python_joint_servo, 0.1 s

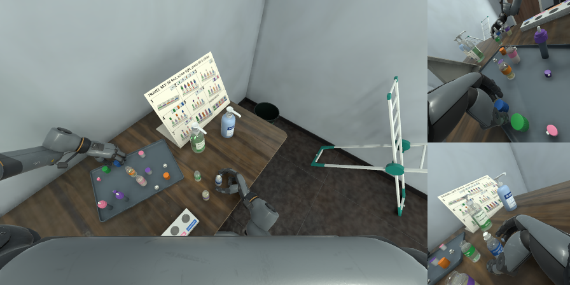R joints -31 11 -29 90 -47 17 113, 375 -29 38, 24 88 -40, 97 -26 0, 55, tips 17 11 123, 27 82 124, 6 82 125, -13 40 67. L joints 39 70 -93 52 -17 59 48, 462 448 34, 0 0 -100, -17 99 0, 34, tips 17 -22 124, 26 -72 125, 6 -72 125, -13 -40 67. Torso joints 735. Base. Head 0 57. Camera 121 0 727, 54 0 -84, 0 -100 0
right.servo_j([-0.535, 0.194, -0.498, 1.571, -0.814, 0.301, 1.969])
right.gripper.move(0.055)
right.move_thumb(0.017, 0.011, 0.123)
right.move_index(0.027, 0.082, 0.124)
right.move_middle(0.006, 0.082, 0.125)
right.move_ring(-0.013, 0.040, 0.067)
left.servo_j([0.687, 1.223, -1.617, 0.907, -0.298, 1.031, 0.846])
left.gripper.move(0.034)
left.move_thumb(0.017, -0.022, 0.124)
left.move_index(0.026, -0.072, 0.125)
left.move_middle(0.006, -0.072, 0.125)
left.move_ring(-0.013, -0.040, 0.067)
torso.move(0.735)
base.move(0.000, 0.000, 0.000)
head.move(-0.002, 0.994)

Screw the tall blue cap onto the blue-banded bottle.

right.move_thumb(0.017, 0.010, 0.123)
right.move_index(0.027, 0.083, 0.124)
left.servo_j([0.687, 1.220, -1.618, 0.903, -0.298, 1.031, 0.845])
left.move_thumb(0.017, -0.021, 0.124)
left.move_index(0.025, -0.072, 0.125)
left.move_ring(-0.013, -0.040, 0.066)
